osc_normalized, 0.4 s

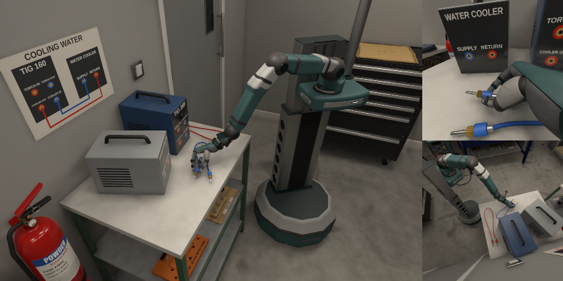R 278 -713 881, 62 -39 -68, -48 -88 7, 5, tips 16 31 124, 16 59 125, 7 44 65. Base. Camera 1212 -797 1725, -80 13 -59, 18 98 -3

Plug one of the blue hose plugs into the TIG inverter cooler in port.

[-0.167, 0.053, 0.081, 0.148, -0.248, -0.228, 1.00, 0.000, 0.000, 0.000, 0.000, 0.000, 0.000, 0.000, 0.000, 0.000, 0.000, 0.000, 0.000]
